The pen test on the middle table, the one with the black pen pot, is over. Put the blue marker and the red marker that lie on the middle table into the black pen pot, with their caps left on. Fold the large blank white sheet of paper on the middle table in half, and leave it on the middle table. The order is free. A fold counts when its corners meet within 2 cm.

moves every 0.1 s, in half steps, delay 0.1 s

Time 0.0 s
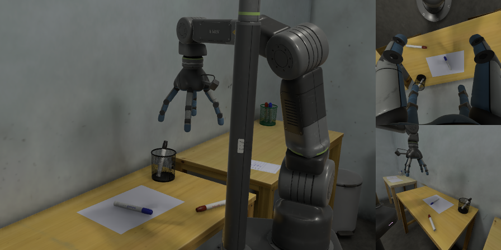C517 R506590558500600500401500512150t500414647i586500647m500586647r414500647e559531483

hold
Ri503500499r497500499
Ri511500495r489500495
Ri517500491r483500491
Ri519500489r481500489
Ri514500491r486500491
Ri512500491r488500491
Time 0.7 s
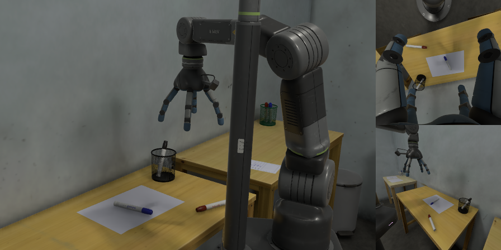C517 R506590558500600500401500512150t500414647i603500638m500586647r397500638e559531483

Ri509500493r491500493
hold
Rt500501500i504500497r496500497
R501506508t500506500m500494500
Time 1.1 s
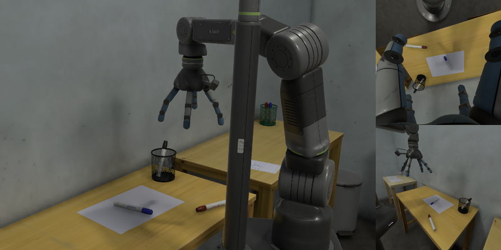C517 R506590558500600500401500512150t500414647i613500630m500586647r387500630e559531483

R502518521t500511500m500489500e491500513
R503536541500498500500t500512500m500489500e482500526
R503550558500494500500t500510500m500490500e474500538
R502560567500490500500t500507500m500489500e473502549
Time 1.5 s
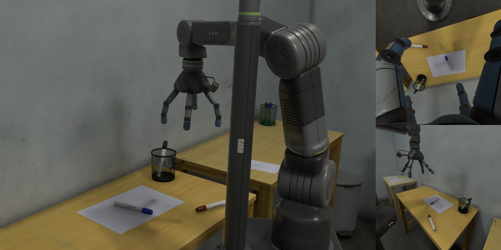C517 R506594563500600500401500511133t500426647i615500629m500575647r385500629e556531488

R498562565502486501500t500505500m500489500e473504549
R495564560502484501500t500505500m500490500e469506547
R489566558502478501500t500506500m500489500e467508547
R481572555502470501500t500507500m500489500e461512548
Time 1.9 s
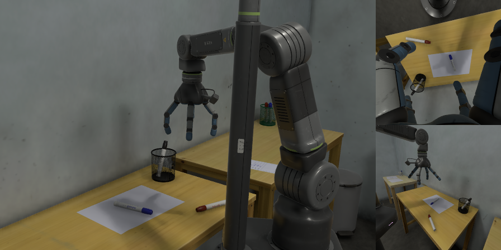C517 R506605574500600500400500502113t500433647i615500629m500563647r385500629e550532497

R474580550502462504500t500508500m500489500e461516548
R464590543502454504500t500508500m500489500e458520549
R454598534502448504500t500508500m500488500e447526544
R442602520503444502500t500507500m500488500e433536529
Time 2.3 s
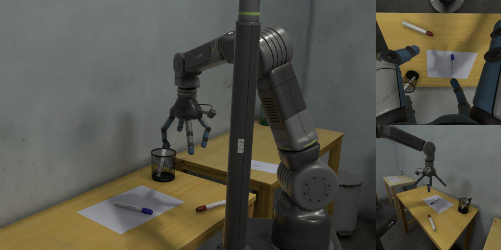C517 R501621584498600500403498476091t500443647i615500629m500550647r385500629e542536506

R434602507505440503500t500507500m500487500e418546508
R428600491505438503500t500510500m500487500e414554491
R426596480505436503500t500512500m500487500e416558480
R428594471506434502500t500512499m500488499e432552482
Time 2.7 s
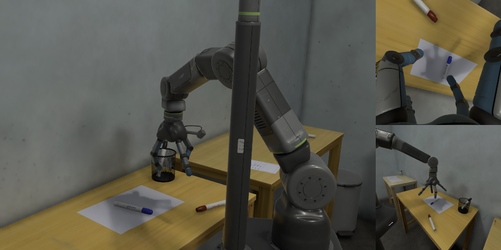C517 R488640584496600501419498442067t500453647i615500629m500535647r385500629e526545506

R433592467506434502500t500513499m500493499
R441588466505442503500t500513500m500495500
R454582472503456502500t500512500
R472566480503474502500t500503499m500493498
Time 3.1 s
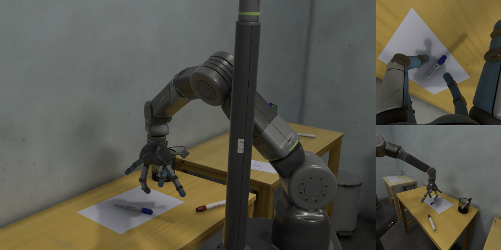C517 R476657579494600503448499415042t500469647i615500629m500526647r385500629e518553506

R485548490t500513494i496500503m500478489r504500503e485516507
R496524495t500502500i499500500m500497499r501500500
R500510500500500500500t500511497i497500503m500489495r503500503
Rt500514494i495500504m500485492r505500504
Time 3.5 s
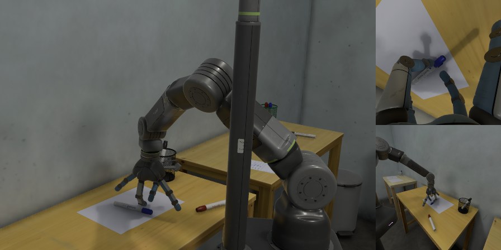C517 R473665577494600503455500411021t500477644i612500631m500514642r388500631e516555506

Rt500497502i502500498m500510504r498500498
Rt500492504
R500504500i505500496r495500496
R497518500
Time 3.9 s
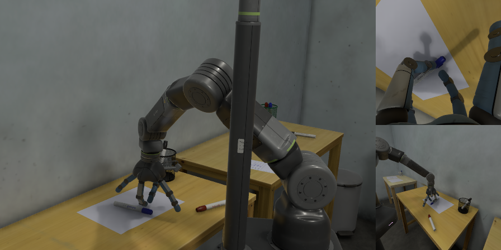C517 R474665577494600503455500411026t500477646i613500630m500520645r387500630e516555506

R497534500
R497542500e477526501
R498540499e478528497
R498526499e483520496
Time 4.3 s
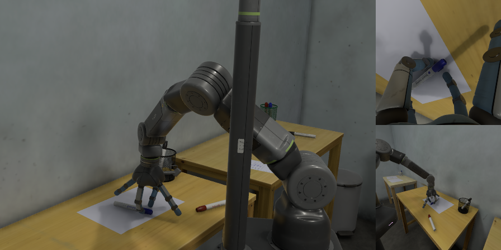C517 R473671577494600503455500411033t500475646i615500629m500525647r385500629e512559507

hold
hold
Rt500499501m499501501
R500504500t500504501m499496501
R500500500e505494506
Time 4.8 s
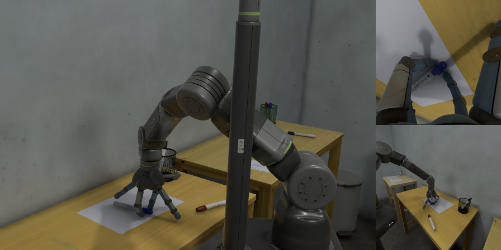C517 R473672577494600503455500411033t500476646i615500629m501525646r385500629e512560506

R500498500t500505500
Rt500506499m499494499
Rt500506500m500494500
Rt500505500m500494500
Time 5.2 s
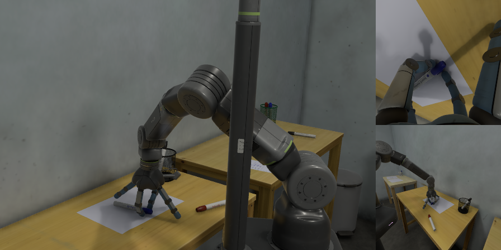C517 R473671577494600503455500411021t500482647i615500629m500520647r385500629e512559507

Rt500505500m500495500
Rt500505500m500494500
Rt500502499m500497498
Rt500503499i499500501m500495498r501500501
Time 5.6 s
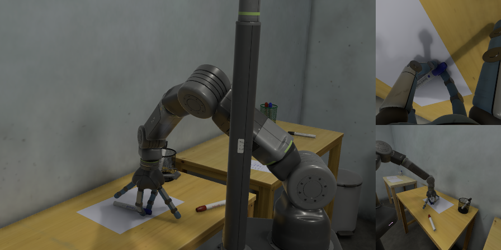C517 R473671577494600503455500411015t500486648i615500629m500517648r385500629e512559507

Rt500504498i498500502m500494497r502500502
R500498500
R499484502i498500502m500495498r502500502
R495466504
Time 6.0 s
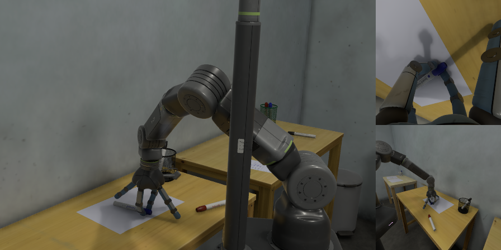C517 R473671577494600503455500411014t500486647i613500631m500516647r387500631e513558507

R493442510
R494424515500498500500e521476498
R498404530501492498500e520478502
R500394542501484496500e510488502
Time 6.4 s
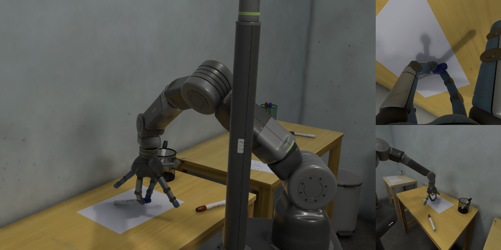C517 R472658580494600503457500410014t500486647i612500632m500516647r388500632e516555506

R505392555502472494500e495506504
R511396561503464492500e491512513
R515402569503458492500e490516525
R517410576504458491500e492516539
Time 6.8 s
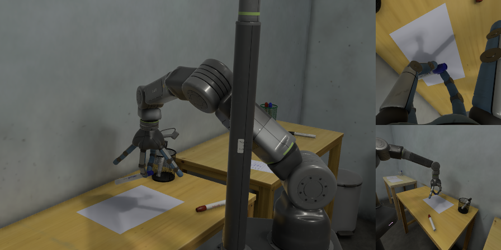C517 R474638591497600504476503403014t500486647i612500632m500516647r388500632e515556508

R522418584506458492500
R524424588506458492500
R529432594506456495500e503520566
R529440594506456495500
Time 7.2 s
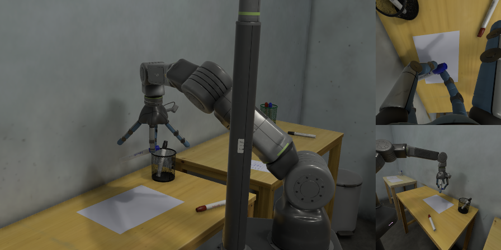C517 R478623607501600507504507400014t500486647i612500632m500516647r388500632e515559519

R531448595506456495500
R530454597508458496500
R530464600508458496500
R530470597508460496500
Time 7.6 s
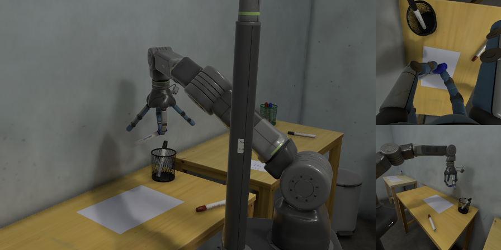C517 R484614625502599512532511406014t500486647i612500632m500516647r388500632e518564534

R528482593508468496500
R523488582506476499500
R517498563503486500500
R512500545
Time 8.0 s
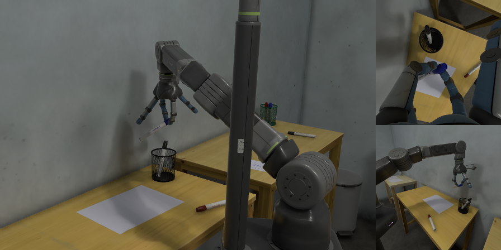C517 R489612641501599516548513413014t500486647i612500632m500516647r388500632e525572550

R504500525502498501500
R502500511
hold
hold
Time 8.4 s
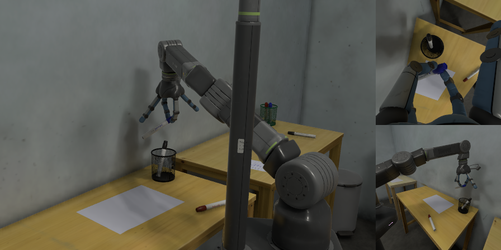C517 R489612644501599516548514414014t500486647i612500632m500516647r388500632e528575554

hold
hold
R500500500
R499500502501500498500
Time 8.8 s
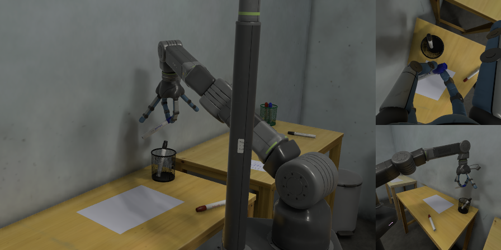C517 R489612644501599516548514414014t500486647i612500632m500516647r388500632e527574554

R497498505505496493500
R495498507509494487500
R494496508514490480500
R493498507519486477500
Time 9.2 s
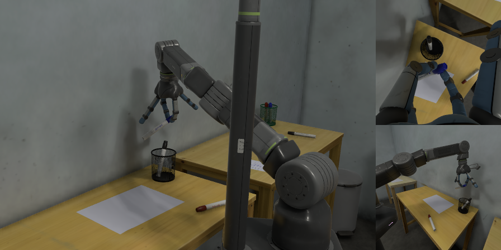C517 R489611645507597521552515416014t500486647i612500632m500516647r388500632e527576555

R494498505522484472500
R492500504523482467500
R494500505524482466500
R494502505523482467500
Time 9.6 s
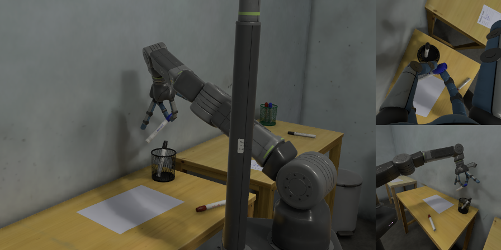C517 R488611647522591536564515425014t500486647i612500632m500516647r388500632e519577547

R494500505525484468500
R494502505525484468500e450524445
R494504505526482467500e452528444
R494504505525482468500
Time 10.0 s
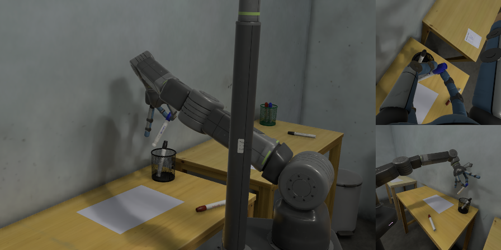C517 R487611648535578553574511434014t500486647i612500632m500516647r388500632e510581537

R495504507525482468500
R495506507525484468500
R494506505522484469500
R494506505518486474500
